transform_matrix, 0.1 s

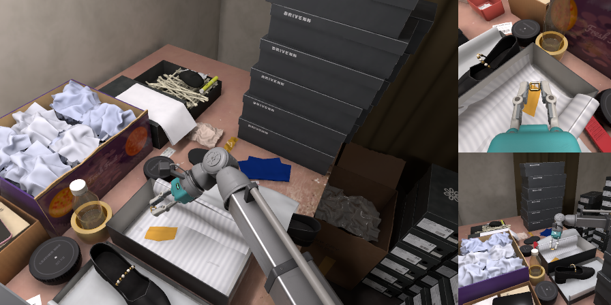R 786 286 114, -2 82 -57, 100 4 2, 19. Camera 343 283 746, 66 -26 -71, -29 -95 8
matrix: -0.036 0.999 -0.018 0.786 0.571 0.035 0.820 0.286 0.820 0.019 -0.572 0.114; gripper: 0.019

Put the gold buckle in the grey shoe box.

matrix: 0.071 0.986 0.154 0.755 0.608 -0.165 0.777 0.259 0.791 0.038 -0.611 0.107; gripper: 0.007
